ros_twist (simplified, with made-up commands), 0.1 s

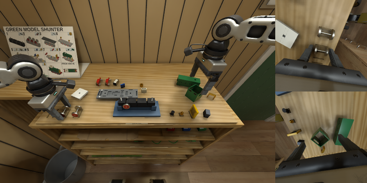R 468 -266 101, 0 -1 -100, 100 0 0, 110. L 368 312 27, -1 0 -100, -100 -1 1, 55. Base. Head 0 45. Camera 121 0 390, 71 0 -71, 0 -100 0

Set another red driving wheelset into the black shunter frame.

right_twist: {linear: {x: 0.000, y: 0.000, z: 0.000}, angular: {x: 0.00, y: 0.00, z: 0.00}}
right_gripper: {position: 0.110}
left_twist: {linear: {x: 0.000, y: 0.000, z: 0.000}, angular: {x: 0.00, y: 0.00, z: 0.00}}
left_gripper: {position: 0.035}
cmd_vel: {linear: {x: 0.000, y: 0.000}, angular: {z: 0.00}}
head: {pan: 0.00, tilt: 0.00}
